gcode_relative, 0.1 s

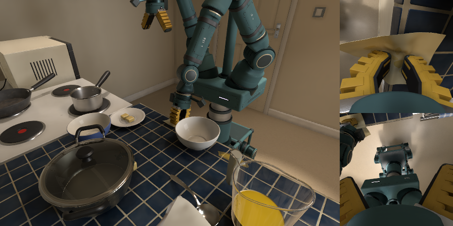R 455 -92 334, 0 0 -100, 0 -100 0, 87. L 516 83 8, 25 0 -97, 97 0 25, 20. Camera 1022 540 456, -61 -61 -51, -70 72 -2

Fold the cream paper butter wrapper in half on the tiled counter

T1 G91 G1 X0.0 Y-0.1 Z0.0
T2 G91 G1 X0.0 Y-0.4 Z-1.3 A-0.3 B-3.7 C-0.1 S17.6
